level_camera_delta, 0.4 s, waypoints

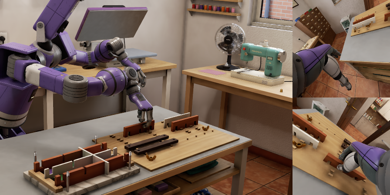R 17 608 1740, 0 100 0, 67 0 -74, 8, tips 15 36 125, 24 59 126, 7 59 125, -10 40 63. L -51 533 2161, 0 100 0, -98 0 21, 96, tips 15 12 123, 21 -106 124, 4 -106 125, -13 -107 122. Base. Camera 654, 1 27 96, 100 -4 0

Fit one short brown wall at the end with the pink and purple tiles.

R493458483500491500492t501512496i499494498m500494498r500500496 L500500500 B500500500
